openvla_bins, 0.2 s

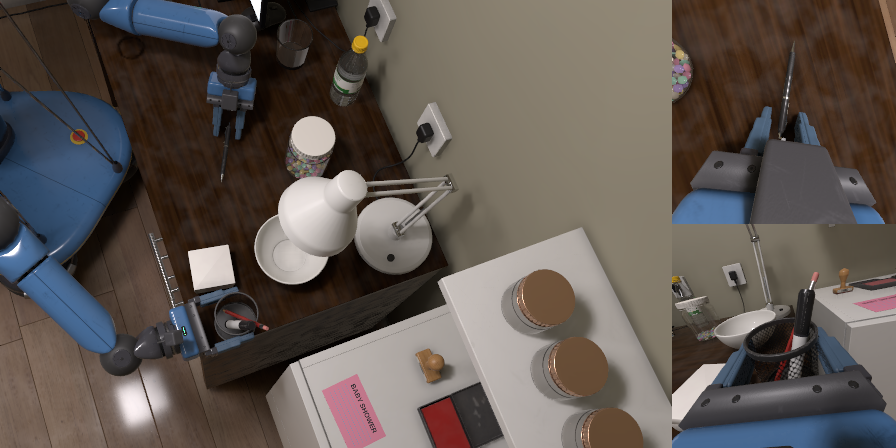R -183 172 1313, 91 -28 30, 36 90 -24, 81. L -233 -203 1490, -18 74 64, -98 -14 -12, 36. Camera 1384, 16 -32 -94

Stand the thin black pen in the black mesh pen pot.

128 128 128 128 128 128 204 128 128 128 128 128 129 0
